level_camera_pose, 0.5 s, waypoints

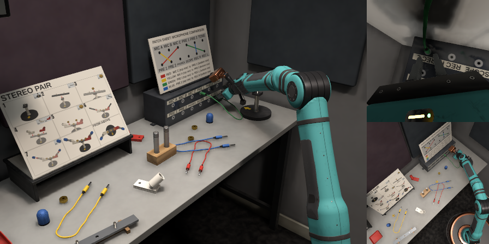R 200 721 1783, -43 54 72, -60 43 -68, 28. Base. Camera 790, 0 45 90, 100 0 0
R550680696457554572440543432028 B500500500

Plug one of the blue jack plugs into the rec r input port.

R569655664471554579425539446032
